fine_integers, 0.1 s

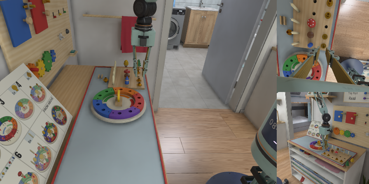R 587 -503 112, 1 1 -100, -100 0 -1, 28. Base. Camera 669 435 557, -7 -85 -52, -100 5 6
58674,-50263,11162,-22130,22094,95,2774,0,0,0

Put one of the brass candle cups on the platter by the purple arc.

58451,-50766,8659,-22237,22202,-19,2774,-22,-1,-1
